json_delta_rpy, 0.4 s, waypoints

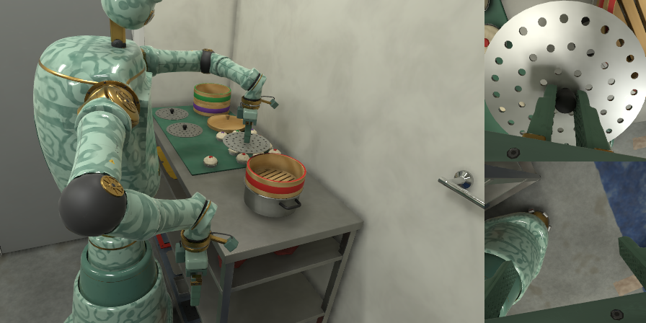R 239 -380 892, -1 -1 -100, 1 -100 1, 110. L 459 131 1048, 0 0 -100, -19 -98 0, 20. Base. Camera 176 -1009 1579, 21 86 -47, 98 -18 10

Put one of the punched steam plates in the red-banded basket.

{"right": {"position": {"x": -0.2, "y": 0.2, "z": 0.1}, "rotation": {"roll": 0.1, "pitch": 0.0, "yaw": 0.0}}, "left": {"position": {"x": 71.1, "y": -124.6, "z": 3.5}, "rotation": {"roll": -0.4, "pitch": -0.4, "yaw": 1.5}, "grip": 0.00}, "base": {"forward": 0.1, "left": -0.2, "turn_left": 0.0}}
